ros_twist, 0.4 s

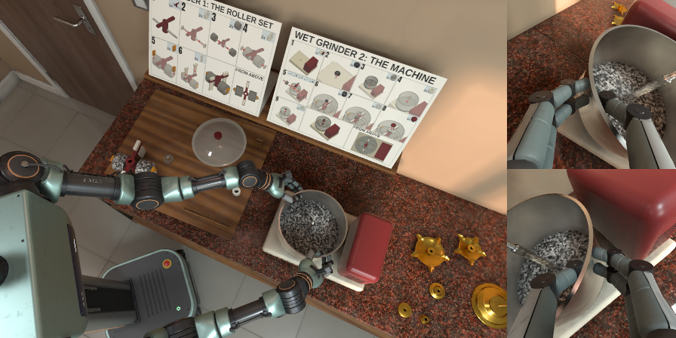R 789 -171 183, 72 32 -62, 22 -95 -23, 0, tips 0 -7 144, 12 8 146, -12 9 146. L 796 60 183, 71 -35 -61, -28 -93 22, 0, tips 0 6 144, 12 -9 146, -12 -9 145. Base. Camera 514 -223 1300, 13 36 -92, 94 -35 0

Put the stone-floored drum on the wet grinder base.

right_twist: {linear: {x: 0.000, y: 0.001, z: 0.001}, angular: {x: 0.00, y: 0.00, z: 0.00}}
right_gripper: {position: 0.000}
right_thumb: {thumb_x: 0.000, thumb_y: 0.000, thumb_z: 0.000}
right_index: {index_x: 0.000, index_y: 0.000, index_z: 0.000}
right_middle: {middle_x: 0.000, middle_y: 0.000, middle_z: 0.000}
left_twist: {linear: {x: 0.001, y: 0.000, z: 0.000}, angular: {x: 0.00, y: 0.00, z: 0.00}}
left_gripper: {position: 0.001}
left_thumb: {thumb_x: 0.000, thumb_y: 0.000, thumb_z: 0.000}
left_index: {index_x: 0.000, index_y: 0.000, index_z: 0.000}
left_middle: {middle_x: 0.000, middle_y: 0.000, middle_z: 0.000}
cmd_vel: {linear: {x: 0.000, y: 0.000}, angular: {z: 0.000}}
